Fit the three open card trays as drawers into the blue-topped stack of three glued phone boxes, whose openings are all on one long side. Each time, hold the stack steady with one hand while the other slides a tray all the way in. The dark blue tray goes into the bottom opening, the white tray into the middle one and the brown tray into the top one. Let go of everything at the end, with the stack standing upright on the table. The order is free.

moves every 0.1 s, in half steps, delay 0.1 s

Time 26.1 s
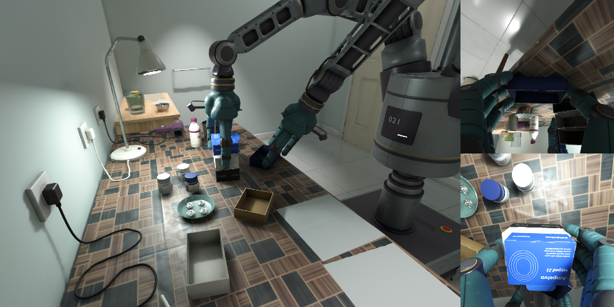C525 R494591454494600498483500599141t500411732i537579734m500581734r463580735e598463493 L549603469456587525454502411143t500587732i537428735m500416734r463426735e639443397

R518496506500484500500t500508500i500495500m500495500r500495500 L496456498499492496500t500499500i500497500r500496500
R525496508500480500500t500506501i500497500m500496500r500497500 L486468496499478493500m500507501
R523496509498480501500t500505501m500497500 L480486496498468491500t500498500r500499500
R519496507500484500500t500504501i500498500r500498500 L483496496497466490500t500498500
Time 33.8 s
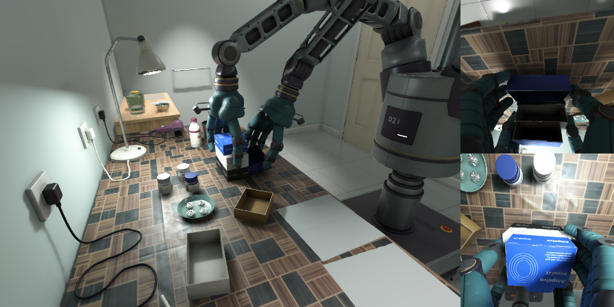C525 R500591453497600498460500592144t500411731i537576735m500583734r463580734e598460494 L532600463461592496521504402145t500590731i537423735m500418734r463423735e630440422

Rt500503501 L496498498
Rt500503501m500495501 L495494497
Ri500501500 L497492497
Rt500503500 L499492496
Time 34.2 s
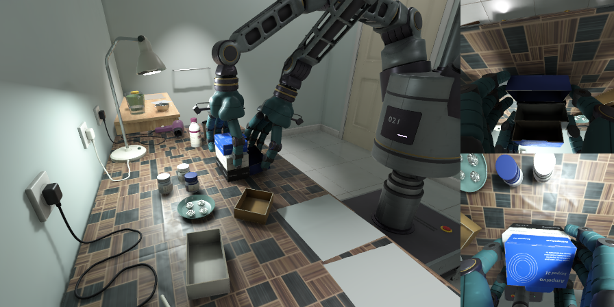C525 R499591453497600498460501592145t500409732i537577735m500582734r463580734e598460494 L531599463461592496521504402145t500590731i537423735m500418734r463423735e630440421

Ri500501500 L500492494
Rm500496500 L499494493
L498496494
Rr500498500 L495498497
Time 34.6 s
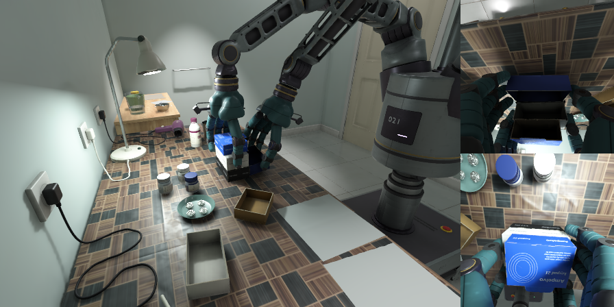C525 R499591453496600498460500592145t500409731i537577735m500582735r463580734e598460494 L530599461461592496521504402145t500590731i537423735m500418734r463423735e630440420

L493498498
L490504498498498507500
Ri500501500 L487512500493496516500
L487516503491494521500
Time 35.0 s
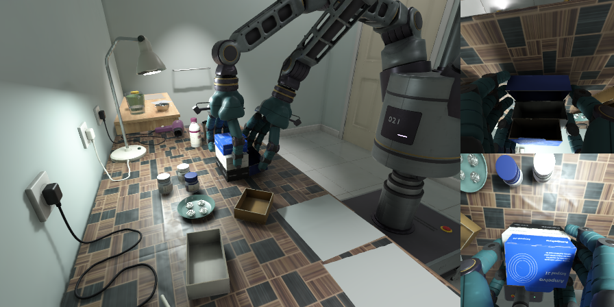C525 R499591453496600498461500592145t500409731i537577735m500582734r463579734e598460494 L527601461457590493523504403145t500590731i537423735m500418734r463423735e628441424

L487512506491492521500
L490508503493492516500
L495504504495496512500
L500500503498498507500
